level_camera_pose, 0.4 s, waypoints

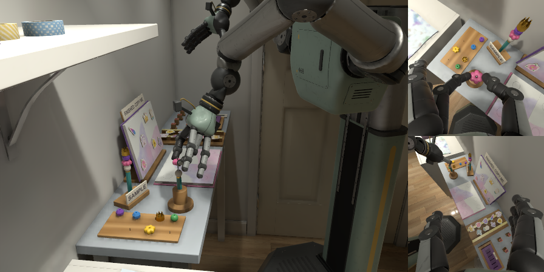R 0 147 1193, -42 73 -54, -85 -11 52, 126, tips 0 -75 145, 23 74 147, 0 74 147, -23 74 147. L -74 371 784, -53 81 -25, -41 1 91, 19, tips 0 20 145, 23 -91 138, 0 -17 146, -23 -91 138. Camera 519, -1 37 93, 100 2 0
R500537548458573446415489552126t500500500i500500500m500500500r500500500 L482593446447581475459501591019t500500500i500500500m500500500r500500500

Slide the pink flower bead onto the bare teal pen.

R500537548458573447415489552126 L482597446447581475458501591004t500498500i500499500m500505499r500499500
